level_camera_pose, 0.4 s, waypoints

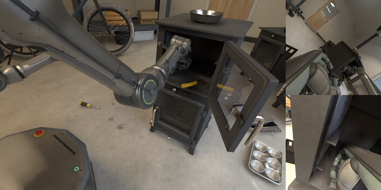R 191 413 797, -12 97 20, 60 -9 80, 7, tips 20 38 128, 21 74 129, 8 52 88, -12 48 79, -26 47 71. L -218 319 808, 81 0 -59, -59 -1 -81, 19, tips 20 -30 128, 20 -82 130, 7 -51 88, -12 -48 78, -26 -47 71. Camera 921, 2 59 81, 100 -3 0
R548603449488597520560491580007t500500500i500500500m500500500r500500500l500500500 L445580452581500441441499419019t500500500i500500500m500500500r500500500l500500500

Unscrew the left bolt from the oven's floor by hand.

R548603449488597520560491579007r500501500 L445580452581500441441499419020r500500499l500500499
